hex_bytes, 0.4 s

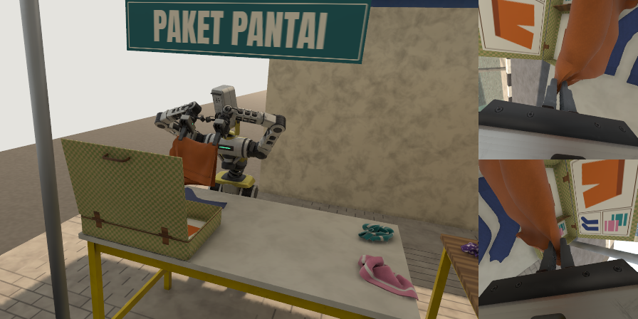R -282 415 1730, -24 71 -66, -24 -70 -67, 9. L -98 415 1664, -24 71 -66, 24 70 67, 7. Base. Camera 808, 2 28 96, 100 -6 0

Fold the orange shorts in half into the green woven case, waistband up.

800800800800800800F43800800800800800800F1C8F5800804
